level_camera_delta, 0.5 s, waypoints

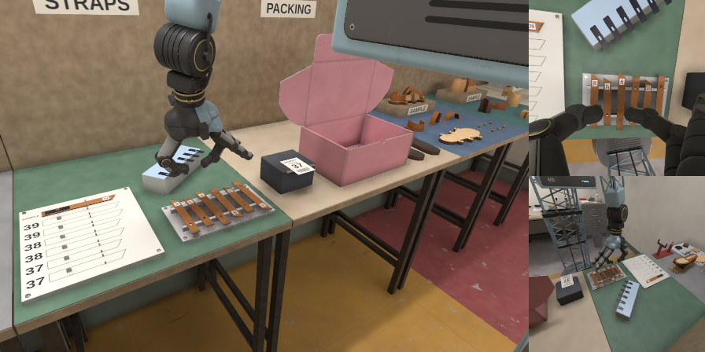R -140 367 684, -1 98 21, 83 -11 55, 30, tips 0 -32 157, 30 123 158, 0 21 160, -30 123 158. Base. Camera 496, 3 49 87, 100 -5 0

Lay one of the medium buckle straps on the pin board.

R476563466485502487491t500507501i500502499m500497499r500502499 B500500500
